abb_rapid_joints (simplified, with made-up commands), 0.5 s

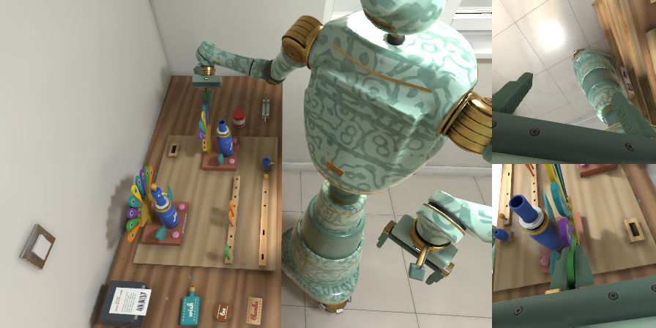R joints -19 29 70 78 126 -138 -45, 159 -591 203, 53 47 -71, 66 -75 0, 6. L joints 112 73 -110 138 126 -103 96, 291 288 387, 0 0 -100, 0 -100 0, 110. Torso joints 562. Base. Camera 709 253 1126, -39 -45 -80, -71 70 -5
T_ROB_R: MoveAbsJ [-19.5,29.3,70.1,77.7,126.4,-137.7,-44.9], v10, fine, tool0;
T_ROB_R: g_MoveTo 5.7;
T_ROB_L: MoveAbsJ [111.7,73.2,-110.2,138.1,126.1,-103.2,95.9], v10, fine, tool0;
T_ROB_L: g_MoveTo 110.0;
Set_torso [561.7];
Set_base [0.0,0.0,0.0];

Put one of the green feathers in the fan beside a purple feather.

T_ROB_R: MoveAbsJ [-18.5,28.1,69.6,78.2,124.7,-137.2,-45.6], v30, fine, tool0;
T_ROB_R: g_MoveTo 6.1;
